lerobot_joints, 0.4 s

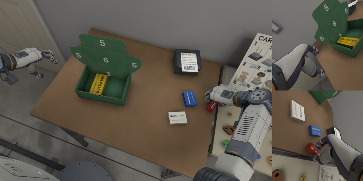R joints 53 53 -34 49 95 -80 -98, 621 -507 831, 27 -8 -96, 28 96 -1, 20, tips 15 26 125, 24 62 126, 6 61 126, -10 40 60, -21 39 55. L joints 55 73 -61 140 39 -61 57, 470 210 934, 24 -7 -97, -93 27 -25, 63, tips 15 -8 124, 24 -86 126, 6 -86 126, -10 -41 66, -21 -39 59. Torso joints 632. Camera 189 -283 1513, 47 16 -87, 34 -94 1
{"right_j1.pos": 52.7, "right_j2.pos": 52.9, "right_j3.pos": -33.5, "right_j4.pos": 48.7, "right_j5.pos": 94.9, "right_j6.pos": -79.7, "right_j7.pos": -97.8, "right_grip.pos": 21, "right_thumb_x.pos": 15.2, "right_thumb_y.pos": 26.3, "right_thumb_z.pos": 124.6, "right_index_x.pos": 23.8, "right_index_y.pos": 61.9, "right_index_z.pos": 125.6, "right_middle_x.pos": 6.1, "right_middle_y.pos": 61.2, "right_middle_z.pos": 125.5, "right_ring_x.pos": -9.7, "right_ring_y.pos": 39.8, "right_ring_z.pos": 60.3, "right_little_x.pos": -21.0, "right_little_y.pos": 39.3, "right_little_z.pos": 54.5, "left_j1.pos": 55.4, "left_j2.pos": 73.0, "left_j3.pos": -61.0, "left_j4.pos": 139.6, "left_j5.pos": 39.5, "left_j6.pos": -61.1, "left_j7.pos": 56.9, "left_grip.pos": 66, "left_thumb_x.pos": 15.0, "left_thumb_y.pos": -8.0, "left_thumb_z.pos": 124.0, "left_index_x.pos": 23.7, "left_index_y.pos": -86.1, "left_index_z.pos": 125.9, "left_middle_x.pos": 6.4, "left_middle_y.pos": -85.7, "left_middle_z.pos": 125.6, "left_ring_x.pos": -9.7, "left_ring_y.pos": -40.6, "left_ring_z.pos": 65.6, "left_little_x.pos": -21.2, "left_little_y.pos": -38.8, "left_little_z.pos": 59.4, "t1.pos": 632.3}

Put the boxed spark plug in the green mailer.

{"right_j1.pos": 45.9, "right_j2.pos": 56.8, "right_j3.pos": -32.1, "right_j4.pos": 73.3, "right_j5.pos": 95.6, "right_j6.pos": -77.8, "right_j7.pos": -83.2, "right_grip.pos": 6, "right_thumb_x.pos": 16.3, "right_thumb_y.pos": 39.9, "right_thumb_z.pos": 121.5, "right_index_x.pos": 22.7, "right_index_y.pos": 55.1, "right_index_z.pos": 123.7, "right_middle_x.pos": 5.7, "right_middle_y.pos": 54.3, "right_middle_z.pos": 122.7, "right_ring_x.pos": -9.7, "right_ring_y.pos": 40.8, "right_ring_z.pos": 57.3, "right_little_x.pos": -20.8, "right_little_y.pos": 39.7, "right_little_z.pos": 53.1, "left_j1.pos": 55.4, "left_j2.pos": 73.0, "left_j3.pos": -61.0, "left_j4.pos": 139.6, "left_j5.pos": 39.5, "left_j6.pos": -61.1, "left_j7.pos": 56.9, "left_grip.pos": 65, "left_thumb_x.pos": 14.9, "left_thumb_y.pos": -8.1, "left_thumb_z.pos": 124.0, "left_index_x.pos": 23.7, "left_index_y.pos": -86.3, "left_index_z.pos": 125.9, "left_middle_x.pos": 6.4, "left_middle_y.pos": -85.7, "left_middle_z.pos": 125.6, "left_ring_x.pos": -9.8, "left_ring_y.pos": -40.6, "left_ring_z.pos": 65.8, "left_little_x.pos": -20.9, "left_little_y.pos": -38.8, "left_little_z.pos": 59.5, "t1.pos": 632.4}
